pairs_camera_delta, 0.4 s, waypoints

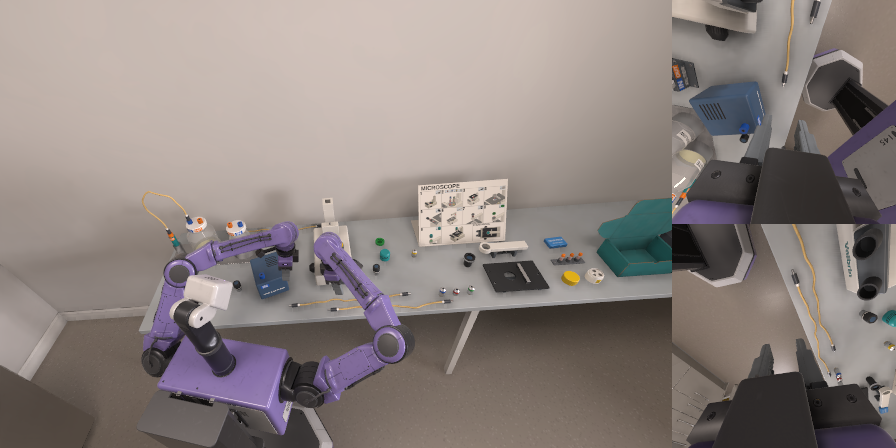R 15 220 1133, 19 73 66, 20 -69 70, 34. L -186 184 1213, -8 73 68, 7 69 -72, 34. Base. Camera 1185, -6 -73 -68

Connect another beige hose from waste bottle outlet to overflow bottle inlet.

R: position x=+118 y=+11 z=+87 rotation rx=-0.7 ry=-4.8 rz=-4.6 | L: position x=+6 y=+48 z=+50 rotation rx=-0.5 ry=+0.1 rz=+0.0 | base forward=+0 left=+0 turn_left=+0.0
